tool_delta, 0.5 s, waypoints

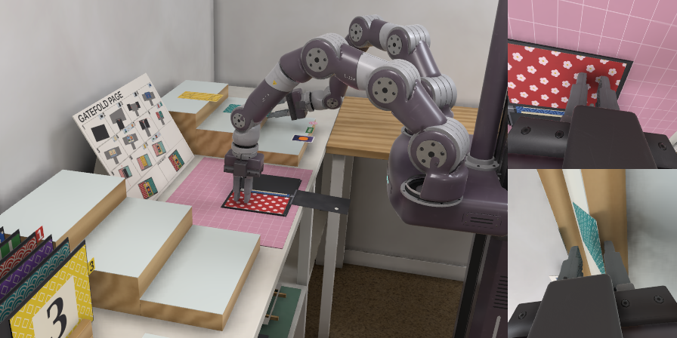R 64 614 1853, -93 28 24, 27 96 -8, 32. L -18 689 1343, -4 100 1, -97 -4 24, 17. Base. Camera 713, 1 41 91, 100 -2 0

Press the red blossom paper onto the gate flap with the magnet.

R500500499500500500500 L500507513499500500500 B500500500
